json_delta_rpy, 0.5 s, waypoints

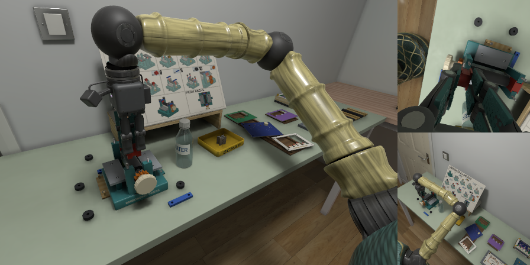R 663 -139 195, 0 1 -100, 78 -62 0, 20. Base. Camera 395 201 458, 25 -83 -49, -95 -31 5

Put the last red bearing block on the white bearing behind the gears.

{"arm": {"position": {"x": 0.8, "y": -12.8, "z": -34.5}, "rotation": {"roll": -0.3, "pitch": 0.3, "yaw": -0.1}, "grip": 0.11}, "base": {"forward": 0.5, "left": -0.1, "turn_left": 0.0}}
